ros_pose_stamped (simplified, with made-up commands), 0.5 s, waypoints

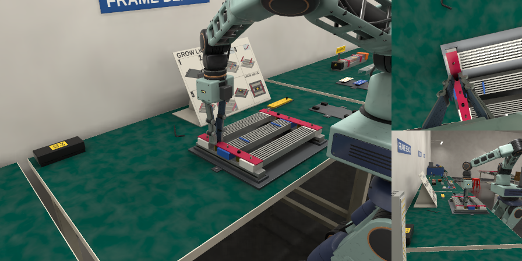R 422 210 879, -1 1 -100, 5 -100 -1, 18. Base. Camera -203 784 1302, 71 -56 -43, -64 -77 -5
pose: {position: {x: 0.4216, y: 0.2097, z: 0.8785}, orientation: {x: -1.000, y: -0.026, z: 0.004, w: 0.006}}
gripper: {position: 0.0175}
base: {forward: 0.0000, left: 0.0000, turn_left: 0.000}

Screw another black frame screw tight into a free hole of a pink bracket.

pose: {position: {x: 0.4213, y: 0.2095, z: 0.8810}, orientation: {x: -0.916, y: -0.401, z: 0.003, w: 0.004}}
gripper: {position: 0.0184}
base: {forward: -0.0002, left: 0.0001, turn_left: 0.000}
